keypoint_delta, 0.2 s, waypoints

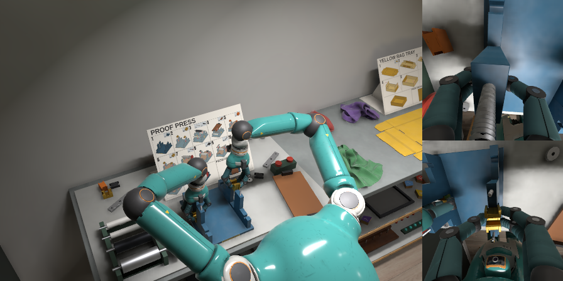R 85 1029 1019, -8 99 -11, 89 12 44, 19, tips 0 -18 144, 12 18 146, -12 18 146. L -60 1120 950, -3 100 -2, 89 4 45, 20, tips 0 19 145, 12 -19 146, -12 -19 146. Base. Camera 1177, 0 63 78, 100 0 0

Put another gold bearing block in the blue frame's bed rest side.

R496502492519504521494499508t500527486i500477490m500477490 L500502500504501502496501498t500503500i500497500m500497500 B500500500
